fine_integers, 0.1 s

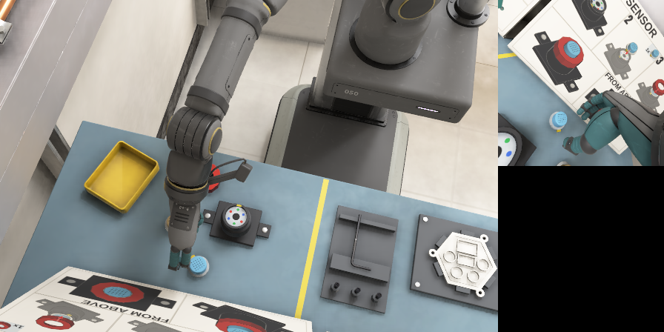R 586 -259 63, 0 0 -100, 100 -2 0, 43, tips 12 12 104, 17 68 105, 3 67 105. Base. Camera 815 -124 929, -41 -8 -91, -24 97 2
58645,-25941,6277,22440,21956,-50,4320,1241,1173,10427,1748,6771,10500,346,6735,10523,0,0,0

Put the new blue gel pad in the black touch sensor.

60250,-24365,6207,21304,23049,-47,4348,1246,1139,10426,1745,6800,10501,347,6762,10527,-4,0,-2
